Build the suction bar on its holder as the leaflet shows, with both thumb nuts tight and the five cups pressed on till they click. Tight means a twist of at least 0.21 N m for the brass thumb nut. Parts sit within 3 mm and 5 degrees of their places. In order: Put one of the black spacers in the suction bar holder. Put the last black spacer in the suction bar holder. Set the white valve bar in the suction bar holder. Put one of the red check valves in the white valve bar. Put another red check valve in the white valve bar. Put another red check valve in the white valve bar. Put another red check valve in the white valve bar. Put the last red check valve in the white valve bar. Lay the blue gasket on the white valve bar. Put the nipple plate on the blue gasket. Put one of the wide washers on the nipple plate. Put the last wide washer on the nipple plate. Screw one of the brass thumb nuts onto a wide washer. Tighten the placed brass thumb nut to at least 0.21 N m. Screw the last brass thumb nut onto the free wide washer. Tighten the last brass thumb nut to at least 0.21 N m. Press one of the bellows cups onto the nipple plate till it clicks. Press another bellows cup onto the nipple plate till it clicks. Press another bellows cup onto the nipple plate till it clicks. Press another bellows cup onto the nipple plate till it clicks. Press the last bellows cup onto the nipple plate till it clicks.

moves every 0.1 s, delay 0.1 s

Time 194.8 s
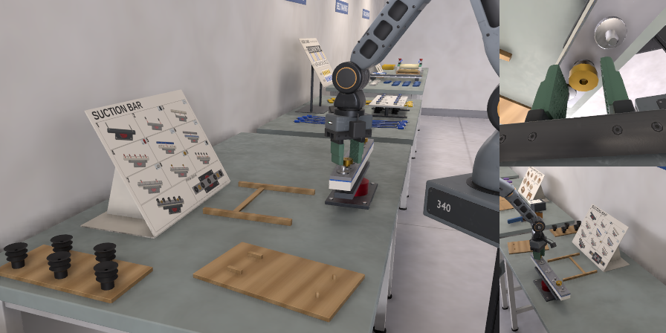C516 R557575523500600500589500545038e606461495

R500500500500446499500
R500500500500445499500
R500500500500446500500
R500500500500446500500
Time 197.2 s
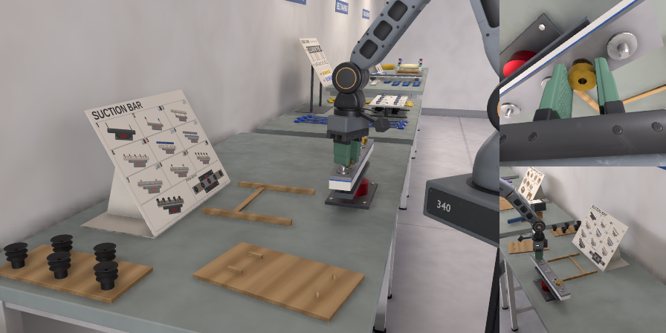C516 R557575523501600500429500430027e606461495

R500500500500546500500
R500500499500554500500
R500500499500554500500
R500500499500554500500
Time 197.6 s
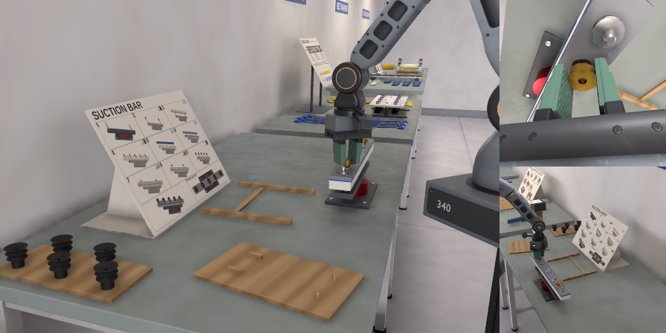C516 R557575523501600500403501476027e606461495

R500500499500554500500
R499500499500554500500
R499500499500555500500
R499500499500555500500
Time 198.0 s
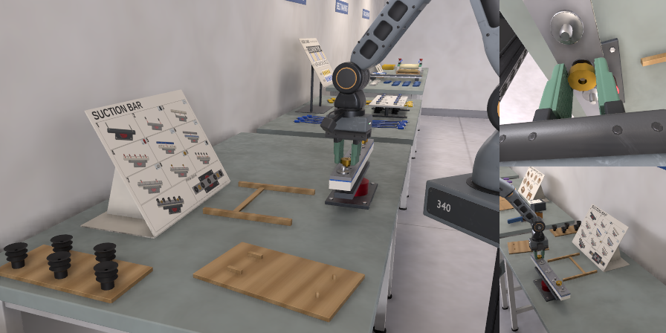C516 R557575523501600500416501554027e606461495

R499500500500554500500
R499500500500554500500
R499500500500554500500
R499500500500555500500
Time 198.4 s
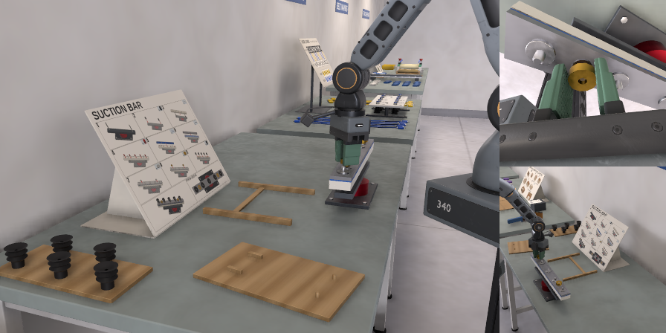C516 R557575523501600500482500598027e606461495

R499500500500555500500
R499500500500554500500
R499500500500554500500
R499500500500555500500
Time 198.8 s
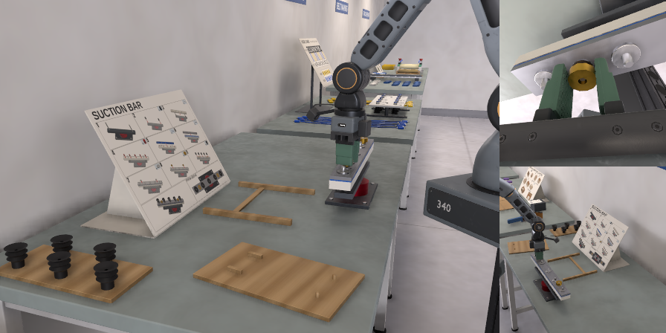C516 R557575523500600500559500581027e606461495

R499500500500554500500
R499500501500555500500
R499500501500555500500
R499500501500554500500
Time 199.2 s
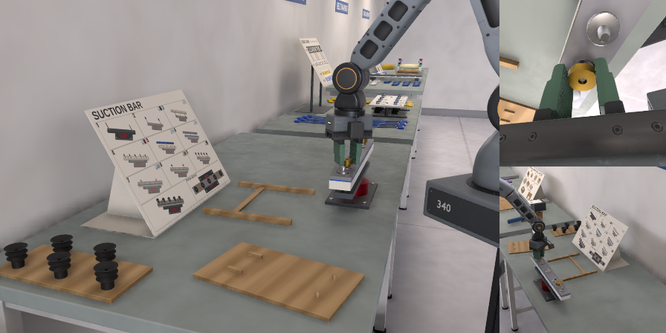C516 R557575523500600500599500512027e606461495

R500500501500555500500
R500500501500555500500
R500500501500555500500
R500500500500554500500
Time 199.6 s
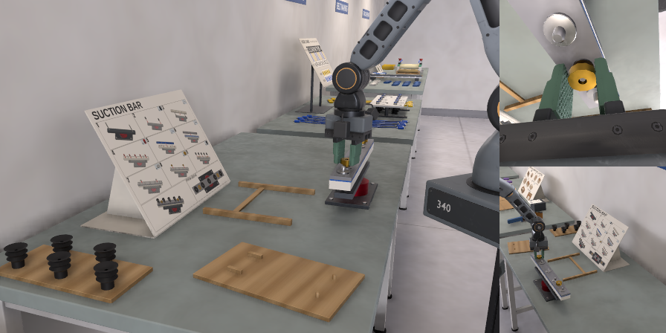C516 R557576523500600500576500436027e606461495

R500500500500554500515
R500500500500555500511
R500500500500551500500
R500500500500532500500
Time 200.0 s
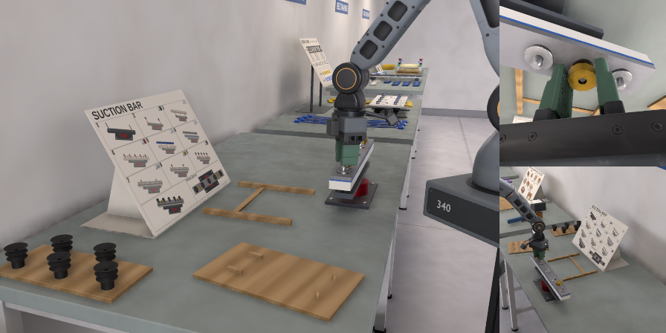C516 R557576523500600500496500400029e606461495

R500500500500512500500
hold
hold
hold
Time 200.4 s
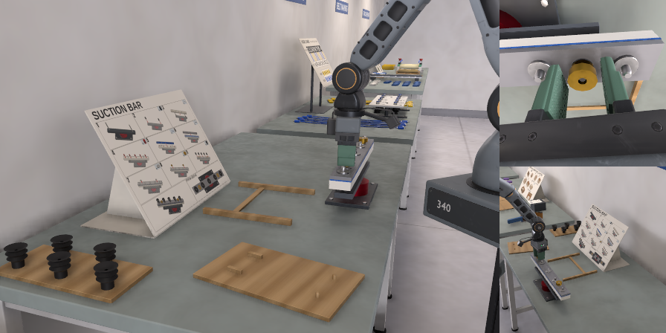C516 R557576523500600500477500403038e606461496

hold
R500499500500477500500
R500499500500455500500
R500500500500446500500
R500500500500446500500
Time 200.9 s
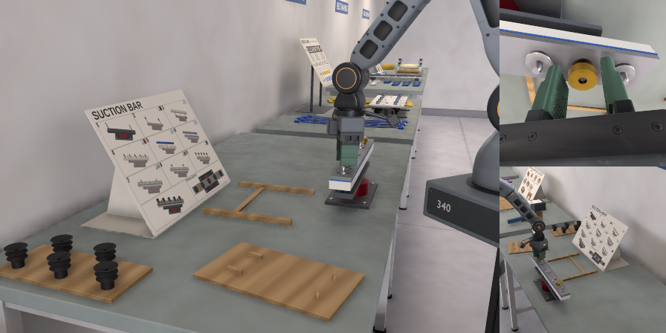C516 R557575523500600500510500401038e606461495

R500500500500445500500
R500500500500445500500
R500500500500446500500
R500500500500446500500
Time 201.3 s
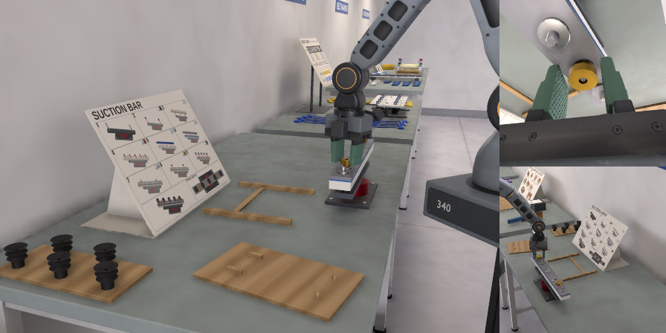C516 R557575523500600500579500439038e606461495

R500500500500446500500
R500500500500445500500
R500500500500445500500
R500500500500446500500
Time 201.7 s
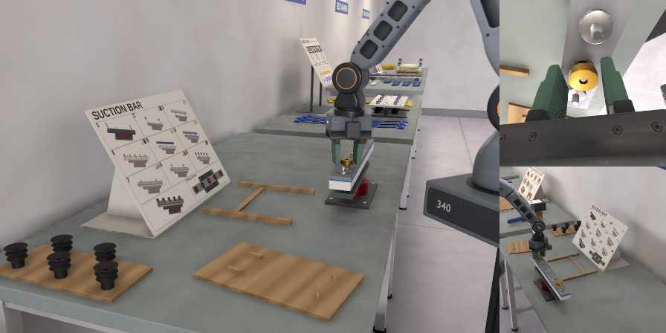C516 R557575523500600500599500517038e606461495

R500500500500445500500
R500500500500446500500
R500500500500446500500
R500500500500445500500
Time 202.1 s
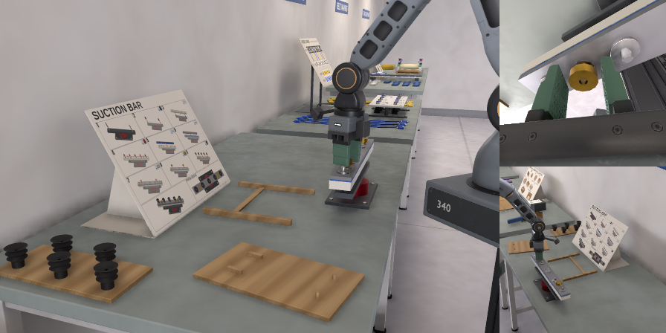C516 R557575523500600500556500583038e606461495

R500500500500446500500
R500500500501446500500
R500500500501445500500
R500500500500445500500
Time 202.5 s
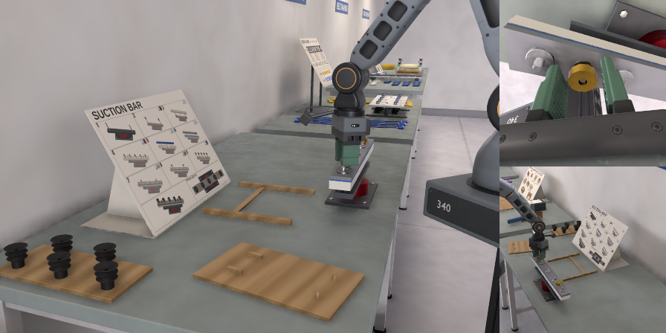C516 R557575523500600500478500598038e606461495

R500500500500446500500
R500500500500446500500
R500500500500445500500
R500500500500446500500
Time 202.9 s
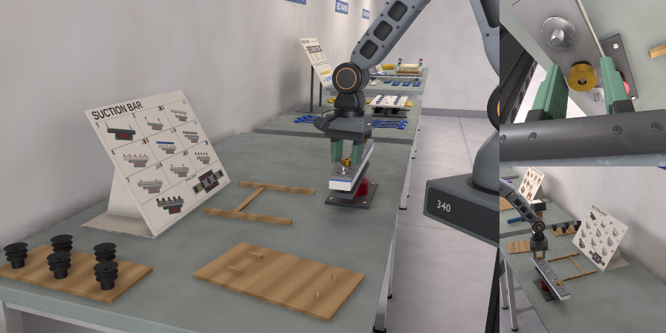C516 R557575523500600500409500541038e606461495

R500500500500446500500
R500500500500445500484
R500500500500446500500
R500500500500449500500
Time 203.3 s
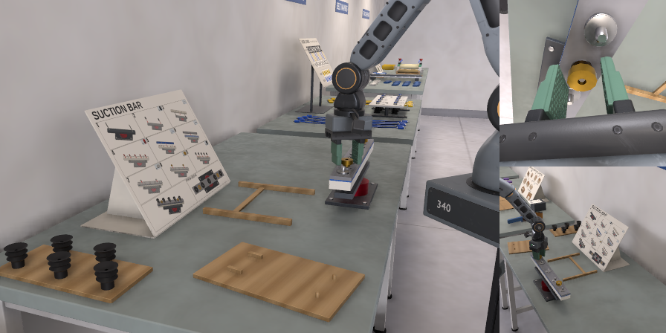C516 R557576523500600500404500471038e606461496

R500500500500468500500
hold
hold
hold
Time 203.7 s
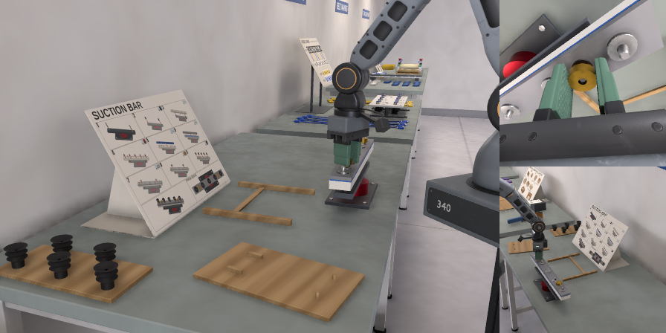C516 R557576523501600500429500430027e606462496

R500499500500500500493
R500499500500500500504
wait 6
R500499500500523500500
R500499500500546500500
R500499500500554500500
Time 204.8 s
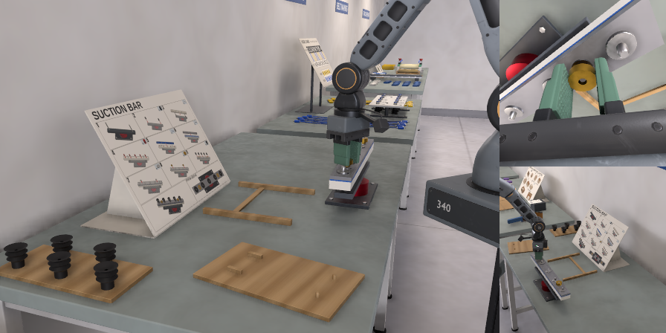C516 R557576523501600500420500440027e606461496

R500499500500554500500
R500499500500554500500
R500499500500554500500
R500499500500555500500
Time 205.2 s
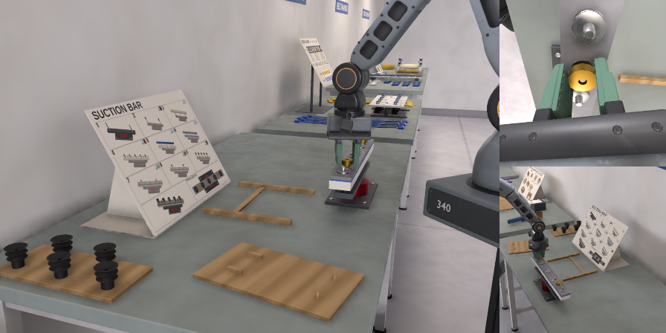C516 R557576523500600500401500516027e606461496

R500499500500555500500
R500499500500555500500
R500499500500555500500
R500499500500555500500
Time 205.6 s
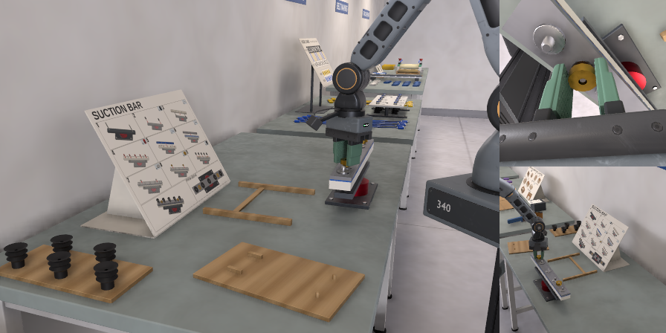C516 R557576523500600500444500583027e606461495

R500499500500555500500
R500499500500555500500
R500499500500554500500
R500499500500554500500
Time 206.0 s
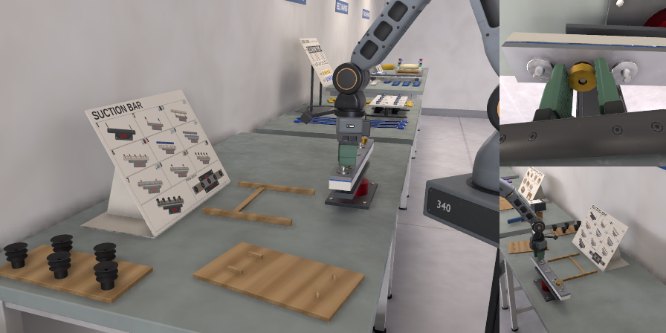C516 R557576523500600500523500597027e606461495

R500499500500555500500
R500499500500555500500
R500499500500555500500
R500499500500554500500
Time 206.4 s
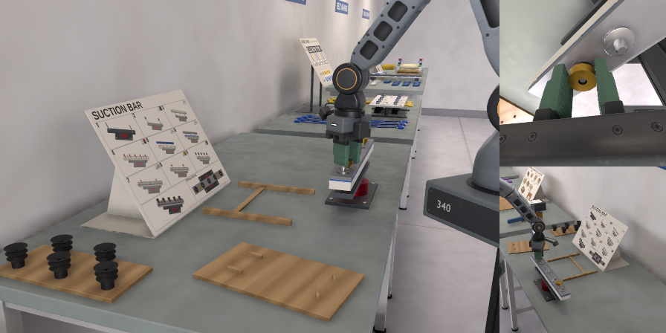C516 R557576523500600500587500550027e606461495

R500499500500554500500
R500499500500555500500
R500499500500555500500
R500499500500555500500
